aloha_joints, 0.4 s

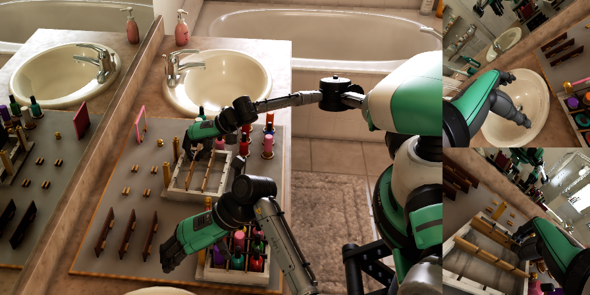R joints 60 57 -49 110 37 -68 48, 602 -245 78, 20 -1 -98, 98 -3 20, 0, tips 15 40 123, 22 52 125, 6 52 125, -10 43 56, -22 42 51. L joints 103 59 -74 118 66 -92 65, 517 200 206, 0 0 -100, -98 -17 0, 96, tips 15 12 123, 21 -106 124, 4 -106 125, -13 -107 122, -28 -104 102. Torso joints 212. Base. Camera 393 776 972, 10 -76 -64, -99 -12 -1
[1.794, 1.026, -1.288, 2.056, 1.150, -1.599, 1.139, 1.00, 0.015, 0.012, 0.123, 0.021, -0.106, 0.124, 0.004, -0.106, 0.125, -0.013, -0.107, 0.122, -0.028, -0.104, 0.102, 1.040, 1.001, -0.856, 1.915, 0.653, -1.179, 0.845, 0.00, 0.015, 0.040, 0.123, 0.022, 0.052, 0.125, 0.006, 0.052, 0.125, -0.010, 0.043, 0.056, -0.022, 0.042, 0.051, 0.212, 0.000, 0.000, 0.000]

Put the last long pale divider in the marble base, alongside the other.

[1.794, 1.026, -1.288, 2.056, 1.150, -1.599, 1.139, 1.00, 0.015, 0.012, 0.123, 0.021, -0.106, 0.124, 0.004, -0.106, 0.125, -0.013, -0.107, 0.122, -0.028, -0.104, 0.102, 1.031, 1.002, -0.859, 1.916, 0.645, -1.171, 0.851, 0.00, 0.020, 0.080, 0.097, 0.018, 0.029, 0.111, 0.004, 0.030, 0.110, -0.011, 0.043, 0.055, -0.021, 0.042, 0.051, 0.212, 0.000, 0.000, 0.000]
